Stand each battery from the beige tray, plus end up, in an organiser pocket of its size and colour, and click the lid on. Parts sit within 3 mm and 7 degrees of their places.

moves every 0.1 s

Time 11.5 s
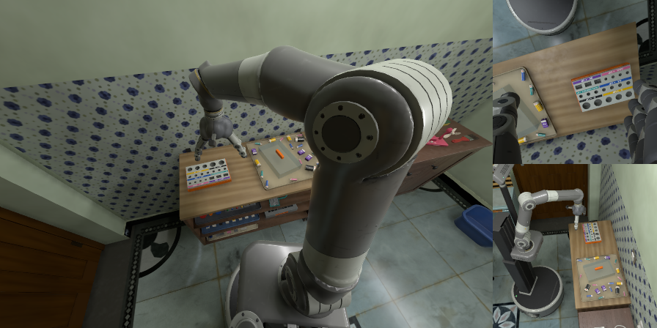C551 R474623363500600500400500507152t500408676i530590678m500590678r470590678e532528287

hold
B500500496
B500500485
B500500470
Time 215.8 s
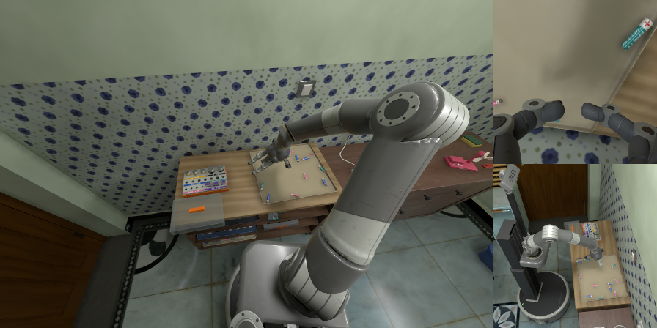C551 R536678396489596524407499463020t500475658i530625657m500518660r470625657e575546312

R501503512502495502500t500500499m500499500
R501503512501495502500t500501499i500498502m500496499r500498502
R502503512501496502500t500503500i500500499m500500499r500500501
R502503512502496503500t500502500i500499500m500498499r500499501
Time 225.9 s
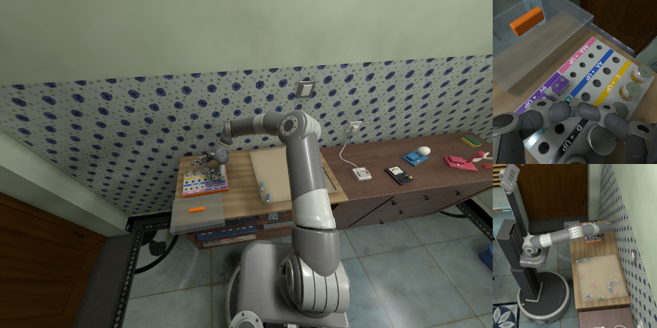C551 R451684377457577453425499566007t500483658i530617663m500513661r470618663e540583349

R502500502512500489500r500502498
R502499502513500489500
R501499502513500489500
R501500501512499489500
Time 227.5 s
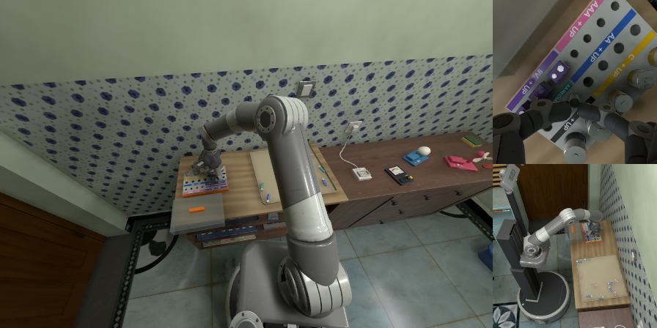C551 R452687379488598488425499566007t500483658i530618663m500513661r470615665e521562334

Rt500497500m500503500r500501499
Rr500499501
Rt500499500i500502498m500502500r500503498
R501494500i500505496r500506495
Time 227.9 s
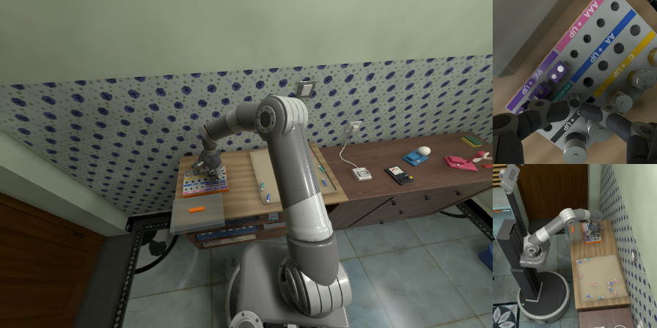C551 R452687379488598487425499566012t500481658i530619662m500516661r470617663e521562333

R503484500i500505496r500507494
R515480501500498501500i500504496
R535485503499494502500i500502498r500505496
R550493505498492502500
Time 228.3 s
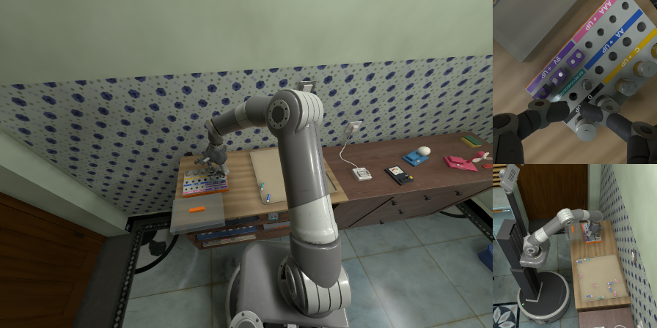C551 R462680380487598486421498561012t500481658i530624658m500516661r470623659e527557331

R554498505498492503500
R553500504498491503500
R554500505498491502500r500501499
R554501505497491502500e535502500
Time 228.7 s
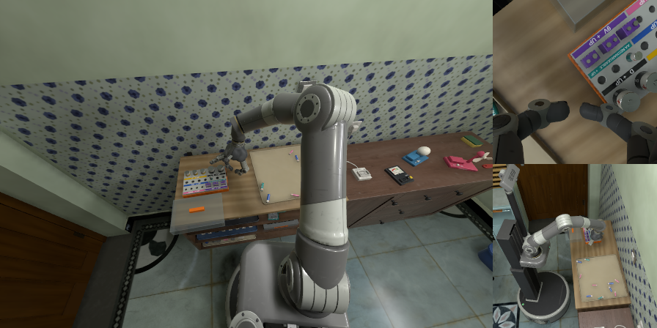C551 R486679382485597482413496550012t500481658i530624657m500516661r470624657e542554330

R554501505497491502500
R554501505498491502500
R554502505498491502500
R554503505497492502500
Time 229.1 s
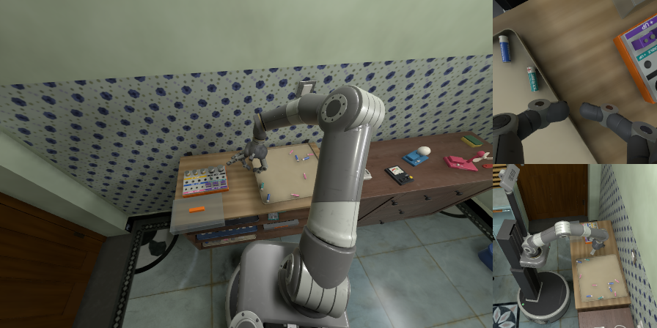C551 R507680383484596477408494539012t500481658i530624657m500516661r470625657e557555329

R554503506497492502500
R553504505497491502500
R553505504497491501500
R553505505497491501500
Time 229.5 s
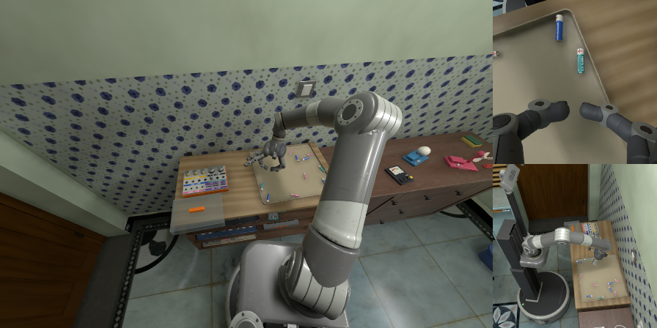C551 R533682386484594470404492525012t500481658i530624657m500516661r470625657e568559329

R553505505497491502500
R554506505497491501500
R553506505497491501500
R552506505497491501500
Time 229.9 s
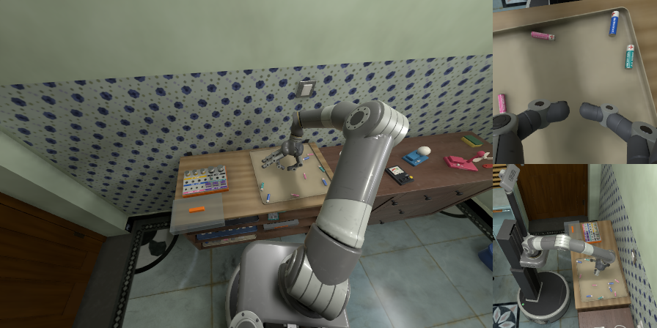C551 R557684388486592464401489512012t500481658i530624657m500516661r470625657e577565330

R553507504497491501500
R552507504497491501500
R550506505497491501500e515521506
R540508504498493500500
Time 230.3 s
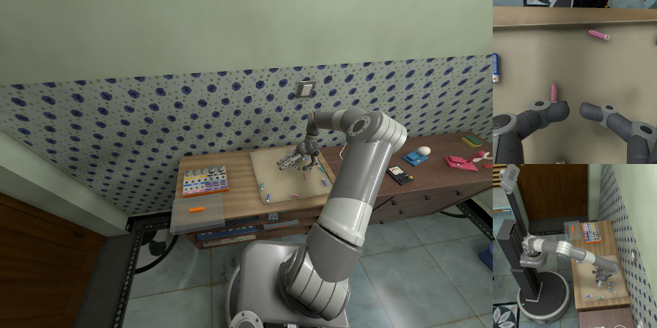C551 R577687389488591459401487500012t500481658i530624657m500516661r470625657e584573333

R526512502499496499500
R512511501499498499500
hold
R500501500
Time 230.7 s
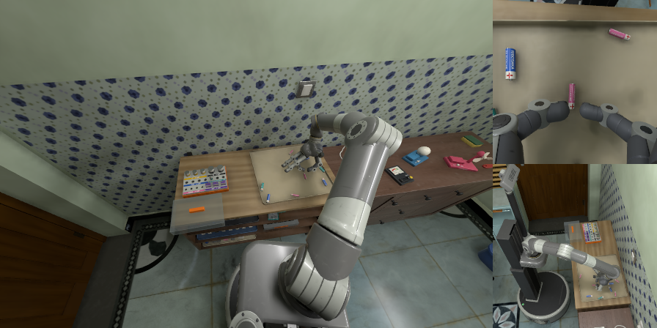C551 R585691390490590457401487496012t500481658i530624657m500516661r470625657e586579334

hold
hold
R499508501
R499515502
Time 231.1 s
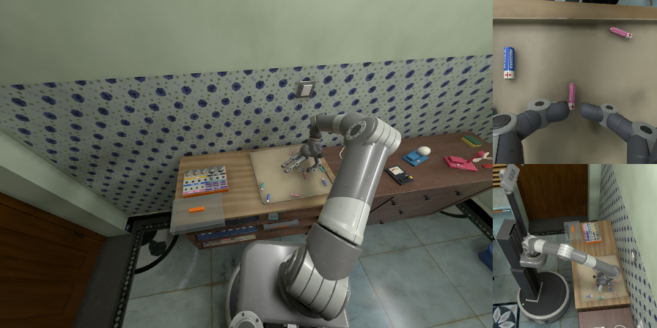C551 R585693390490590457401488496012t500481658i530624657m500516661r470625657e586579335

R500515501
R500511500
R500508500
R500507500
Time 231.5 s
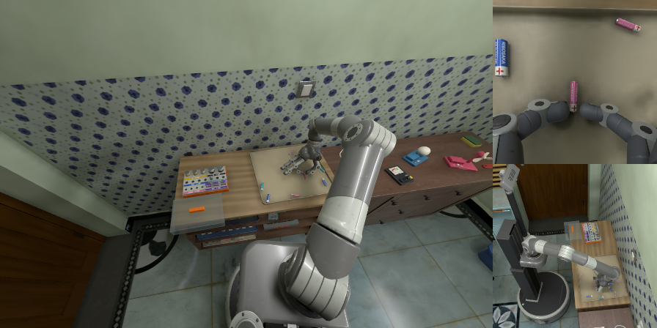C551 R585698390490590457401488496012t500481658i530624657m500516661r470625657e586583337

R500505500
hold
hold
Rt500504500m500495499
Rt500505500m500494499
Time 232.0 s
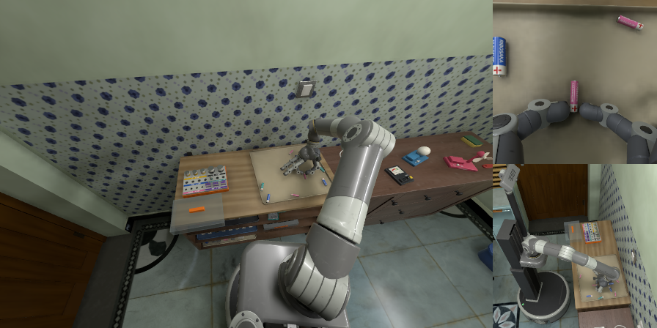C551 R585699390490590457401488496011t500481658i530624657m500516661r470625657e586583337

hold
Rt500504500m500495500
Rt500499500m500500501
Rt500500499i500498502m500498498r500497502
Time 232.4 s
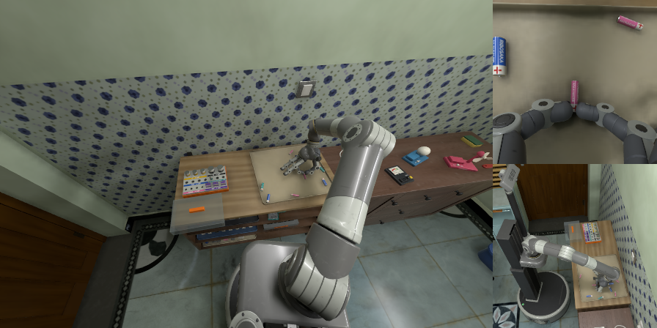C551 R585698390490590457401488496003t500485658i530624657m500511661r470625657e586583337

Ri500495504m500498498r500495504
Rt500501500i500494505m500497499r500494505
Ri500494505r500495504
Rr500496503
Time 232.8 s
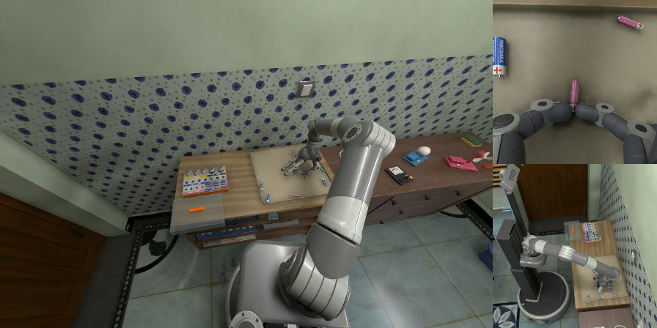C551 R585698390490590457401488496003t500484658i530619662m500511660r470619662e586583337

Rt500502499i500497502m500498499r500497502
hold
R500499500i500498501r500498502
R499497500i500498501r500498502
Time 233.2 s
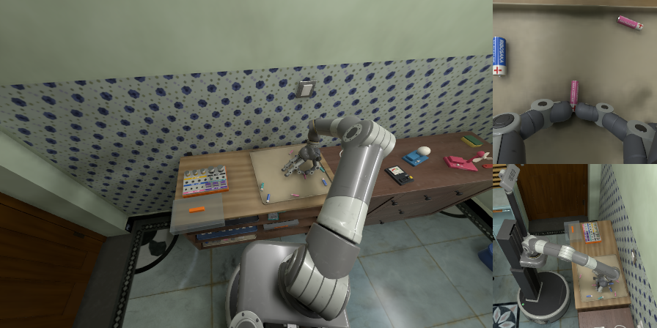C551 R585698390490590457401488496003t500484658i530615664m500511660r470616664e586583337

R492490498502500500500
R482483496504501500500i500499501r500498501
R469481494508503499500
R456484492510505499500
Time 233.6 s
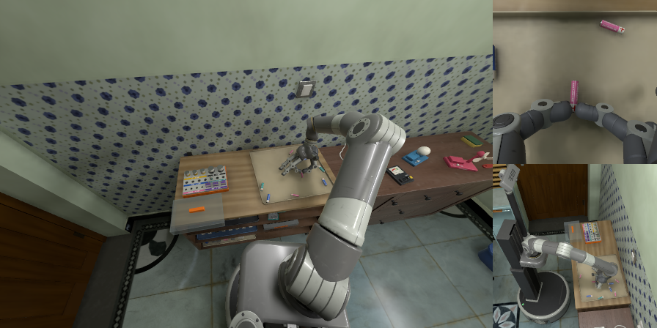C551 R577693389490593464401489498003t500484658i530614665m500511660r470613666e585573332

R451486491511505499500
R451487491511505499500
R450486490512505500500e487468479
R450486490512504500500e484470479
